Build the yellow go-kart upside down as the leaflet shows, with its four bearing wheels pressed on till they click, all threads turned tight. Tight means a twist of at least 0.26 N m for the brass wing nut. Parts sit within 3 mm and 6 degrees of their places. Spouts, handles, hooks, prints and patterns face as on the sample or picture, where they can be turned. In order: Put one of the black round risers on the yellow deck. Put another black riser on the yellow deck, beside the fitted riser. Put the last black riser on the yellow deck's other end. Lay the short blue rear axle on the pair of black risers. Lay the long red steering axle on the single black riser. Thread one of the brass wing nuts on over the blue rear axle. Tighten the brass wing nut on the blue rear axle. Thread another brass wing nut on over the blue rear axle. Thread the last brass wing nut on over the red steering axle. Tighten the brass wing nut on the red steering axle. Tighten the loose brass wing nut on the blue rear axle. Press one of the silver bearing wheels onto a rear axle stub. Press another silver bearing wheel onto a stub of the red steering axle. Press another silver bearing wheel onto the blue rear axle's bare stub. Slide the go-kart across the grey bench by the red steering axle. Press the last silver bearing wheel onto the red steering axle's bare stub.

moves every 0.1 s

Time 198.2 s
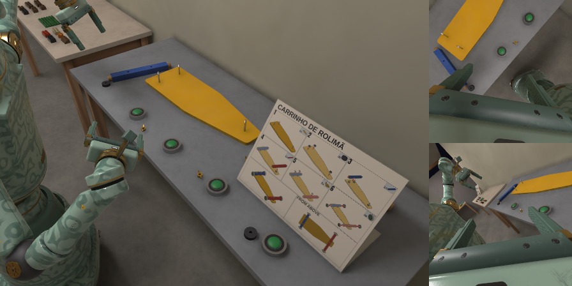C542 R438648419485516598591542507110e394685346 L395634528543590495462513408110e314595574

R500500500500500500460
R503503506498500502460
R508509517494501505460
R515516528489502507486 L499499500
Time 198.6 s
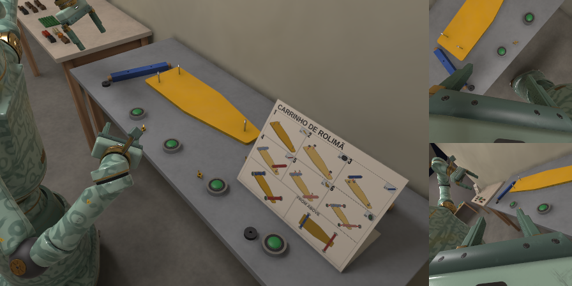C542 R441651424485521597589546503060e396684347 L395634528543590495462513408110e314595574

R519522536486503508500
R521527538483505509500
R522530538480506508500e528488521
R524533535478508506500
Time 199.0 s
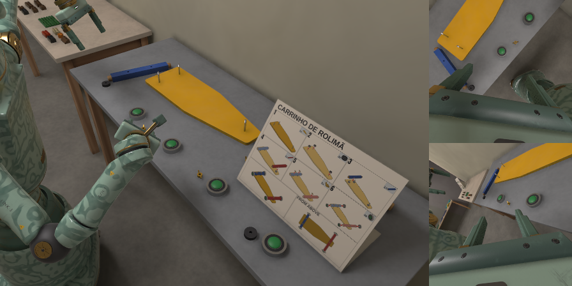C542 R450663440487544589582555484060e407679354 L395634528543590495462513408110e314595574

R526536532476510503500
R529539524474513500500
R533539515473516498500
R537536504474517494500
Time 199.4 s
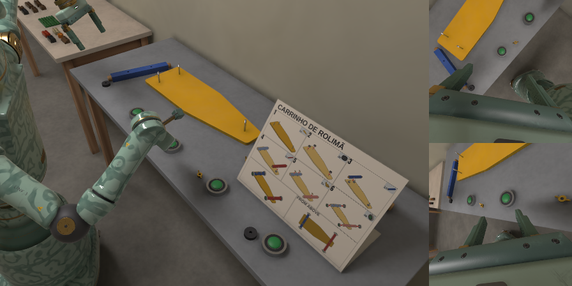C542 R463680449502574567575543450060e418672363 L395634528543590495462513408110e314595574

R540532494475517491500
R541526486477517489500
R541520480479517488500e512476502
R536513478483514489500e511474497
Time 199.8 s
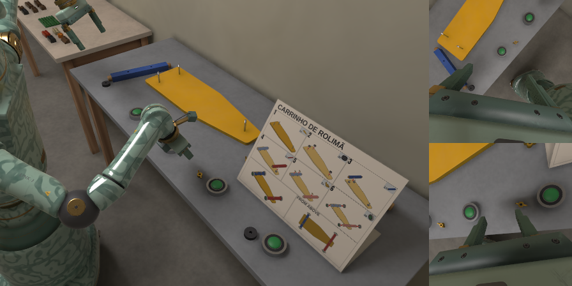C542 R480690443528589536564511424060e424663367 L395634528543590495462513408110e314595574

R528506480488511490500e508478496
R516502487493506494500e504487497
R507499494498503497500
R501499499500501499500
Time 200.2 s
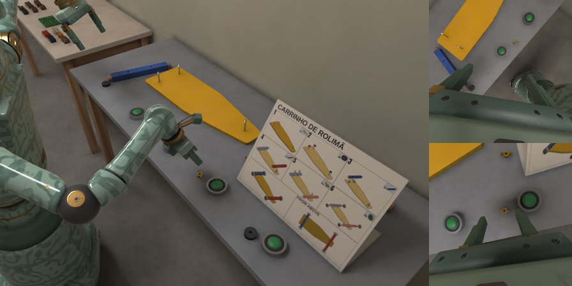C542 R486691438537589527558500419060e426657365 L395634528543590495462513408110e314595574

hold
hold
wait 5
Re502490497
R499500500e504481494
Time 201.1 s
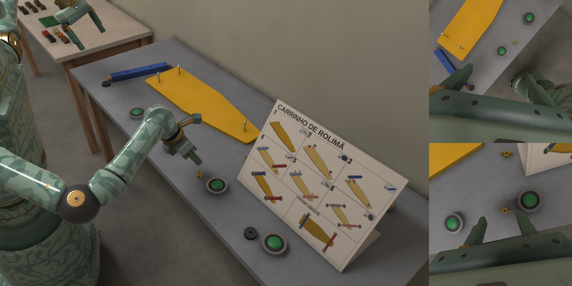C542 R486692438537589526559500419060e426655365 L395634528543590495462513408110e314595574

R499499500e504478493
Re504478494
Re503479496
hold
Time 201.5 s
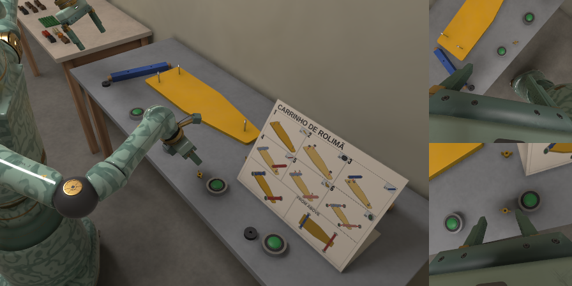C542 R486691438537589526558500419060e428646363 L395634528543590495462513408110e314595574

hold
hold
L500500500
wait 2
L500499501
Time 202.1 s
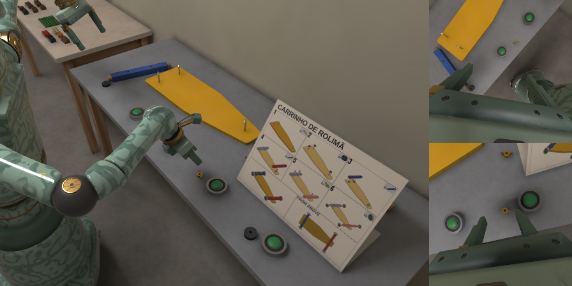C542 R486691438537589527559500419060e428645362 L395634528543590495462513408110e314594574

L502498505498498498500
L505497511496496496500
L508497517495494495500e492514505
L511498523493493494500e489517505
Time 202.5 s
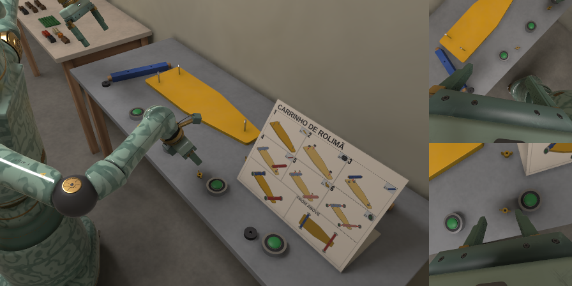C542 R486691438537589527559500419060e428645362 L398633534548587492469509405110e312599576

L513499527492492493500e490525508
L515501530490491492500e493532510
L517505533489490492500e495536510
L520510533488490492500e499541510
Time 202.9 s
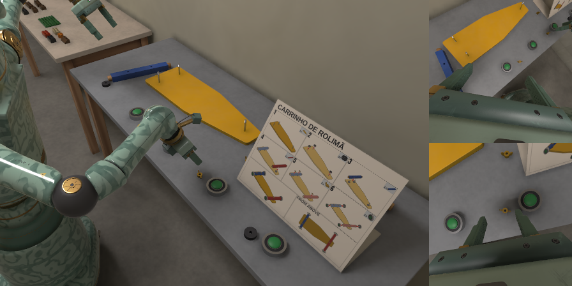C542 R486691438537589527559500419060e428646362 L405635548560579486482496402110e308612580

L524516530488491492500e506544509
L528522525488493493500
L532527518489495494500e518546506
L537531508490497495500e526542503
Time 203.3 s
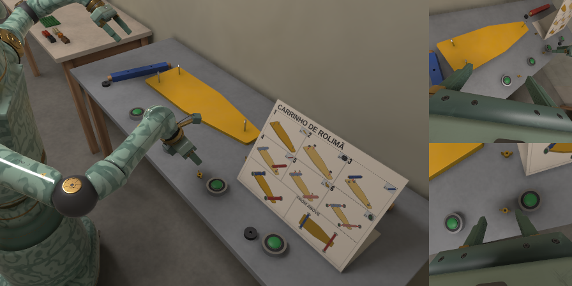C542 R486691439537589527559500419060e428646362 L417645557568570478490479403110e313632583

L543533497492499496500e534538501
L546533485494501497500e541533498
L547532474497504498500e547530494
L547529466500506498500e549522491
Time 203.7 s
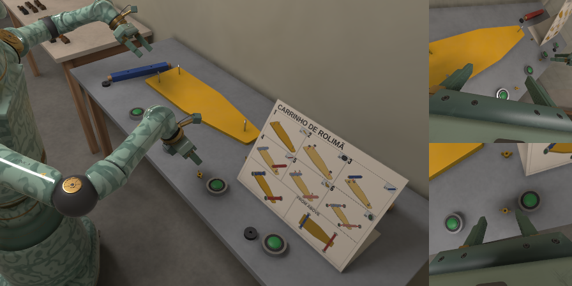C542 R486691438537589527558500419060e428645362 L437659550569566470485472405110e330647582

L545526459503507498500e550513489
L542521456505508498500e549506487
L537517455507509498500e547501485
L532514456509509498500e543496485
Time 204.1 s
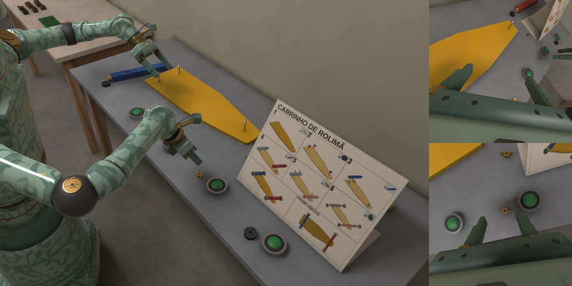C542 R486691438537589527558500419060e428645362 L455668531566567467472481406110e351651577

L527511460510508497500e538493485
L522508465510507497500e532491485
L517505471509507497500e526490487
L513503478507505498500e520491489
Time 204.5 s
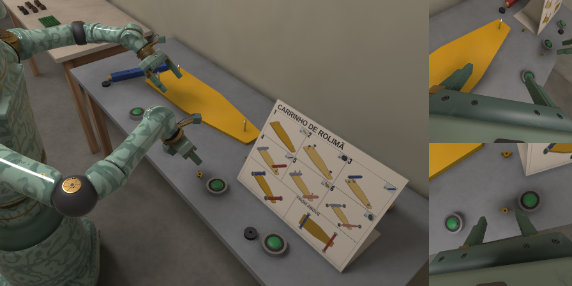C542 R486691438537589527559500419060e428645362 L464672517565569469462495408110e366647571

L509503485506504498500e515494492
L505501491e508496495
hold
L500499499501500500500
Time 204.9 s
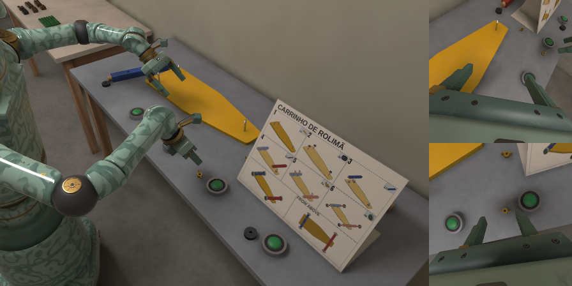C542 R486691438537589527559500419060e428645362 L467673514566570471460500409110e370645568

hold
hold
L499510500499500500460
L499521500499500499460
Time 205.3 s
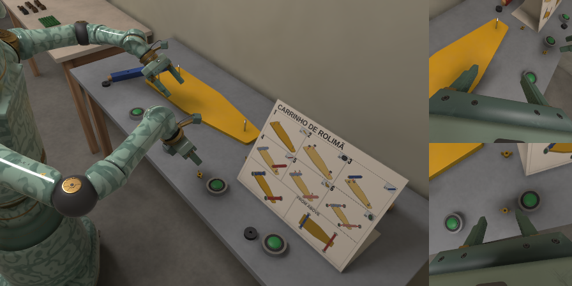C542 R486691438537589527559500419060e428645362 L467676514565570471459500409074e370646568

L500529501500500499460
L500531501500500499476
L499527500
L499519500
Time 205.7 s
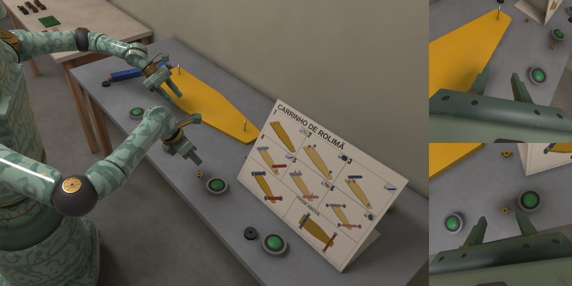C542 R486691438537589527559500419060e428645362 L467688514566569471459500409046e368652567

L500509500
L500502500
hold
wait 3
L499498500
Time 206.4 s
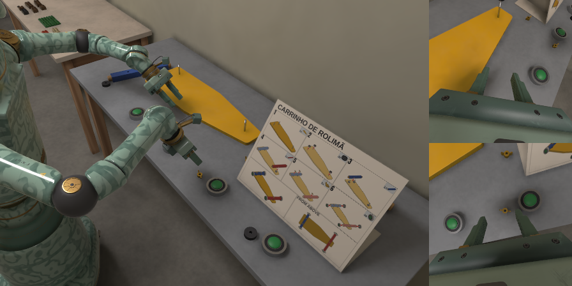C542 R486691438537589527559500419060e428645362 L467690514566569471459500409046e368654567

hold
hold
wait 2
B502499498
B505499496
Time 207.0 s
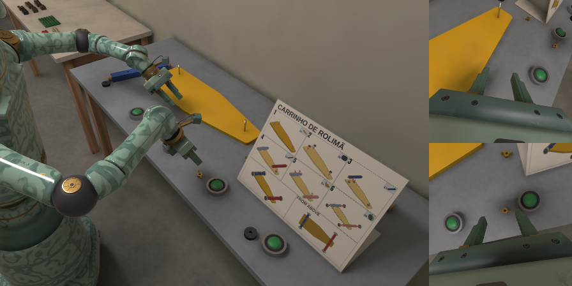C542 R486691438537589527558500419060e428645362 L467689514566569470459500409046e368653567

L500500499 B507499494
B509498492
B511497491
B513496489
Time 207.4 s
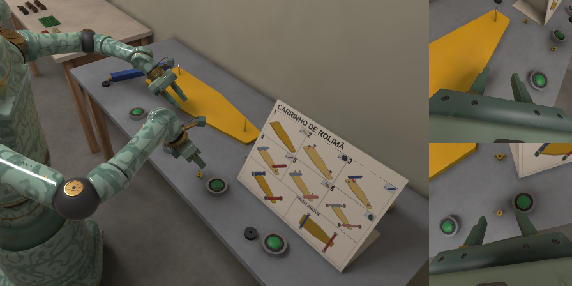C542 R490691434538589526557500418060e430645360 L473689511566569469457500410046e375654566

B514496487
B516496485
B518496484
B520495484
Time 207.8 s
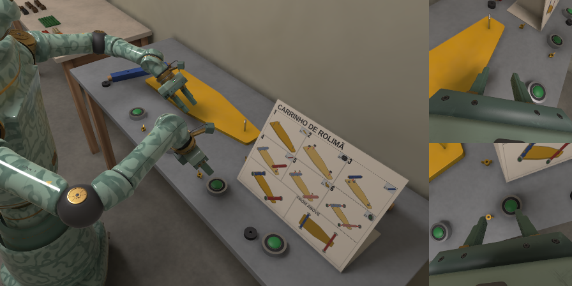C542 R497691427539589524553500415060e434645355 L482689504564569466453500412046e388654563

B520494483
B521494481
B522494480
B523494480
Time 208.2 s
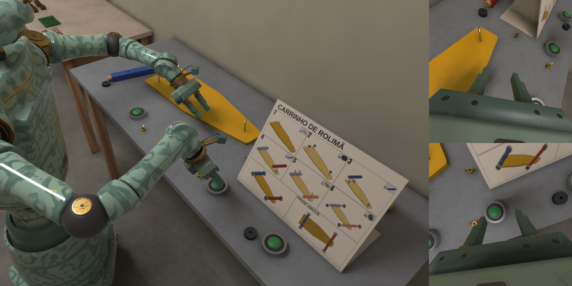C542 R505691417540589522548500412060e438645349 L495689494562569463449500414046e404654559

B523494481
B522494481
B522494481
B522495481
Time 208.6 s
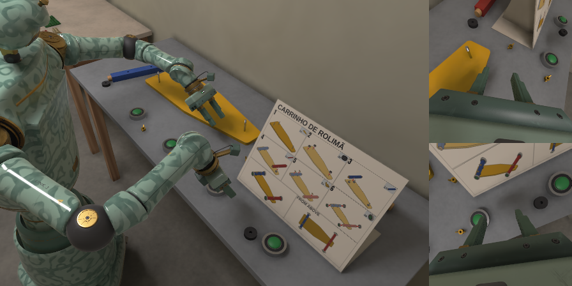C542 R513691406541589520543500410060e443645342 L508689484560569459444500417046e420654554

B521495481
B520495482
B519495484
B517495485
